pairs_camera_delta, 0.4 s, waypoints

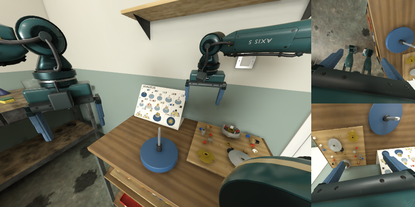R 196 -16 442, 9 81 57, -93 -14 34, 110. L -214 66 285, 0 91 42, 87 -21 45, 110. Base. Head -30 25. Camera 513, 0 -91 -42

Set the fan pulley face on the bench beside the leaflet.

R: position x=+100 y=+9 z=+4 rotation rx=+7.4 ry=+31.4 rz=+19.8 | L: position x=+0 y=+0 z=+0 | base forward=+0 left=+0 turn_left=+0.0
